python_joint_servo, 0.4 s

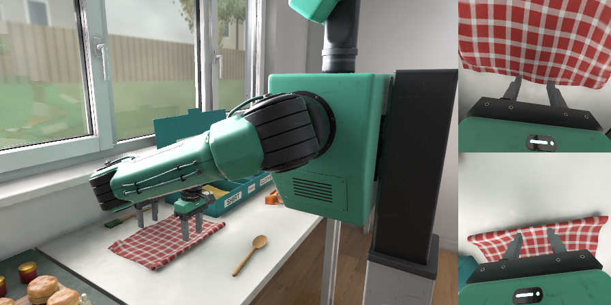R joints 72 12 -99 100 70 -81 91, 464 49 49, 0 0 -100, 0 100 0, 54. L joints 68 13 -84 65 69 -82 52, 679 47 31, 0 0 -100, 1 100 0, 54. Torso joints 687. Base. Camera -148 732 543, 55 -80 -24, -82 -57 0
right.servo_j([1.254, 0.215, -1.719, 1.745, 1.223, -1.420, 1.580])
right.gripper.move(0.054)
left.servo_j([1.182, 0.235, -1.459, 1.143, 1.212, -1.429, 0.903])
left.gripper.move(0.054)
torso.move(0.687)
base.move(0.000, 0.000, 0.000)

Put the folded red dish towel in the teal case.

right.servo_j([1.252, 0.212, -1.735, 1.728, 1.220, -1.405, 1.577])
left.servo_j([1.176, 0.234, -1.458, 1.137, 1.210, -1.420, 0.898])
